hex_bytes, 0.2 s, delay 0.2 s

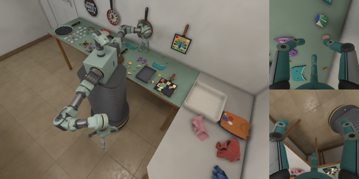R -152 923 290, 0 100 0, 2 0 100, 142, tips 0 -82 147, 71 41 147, -71 41 147. L 170 1005 1434, -4 98 19, 1 -19 98, 57, tips 0 37 146, 32 -18 147, -32 -18 147. Base. Camera 1128, 4 80 60, 100 -5 0

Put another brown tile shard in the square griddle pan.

8008008008008008000008008008008008008008008008008598FC9847AA84665D98E800800800800800800800800800800800800
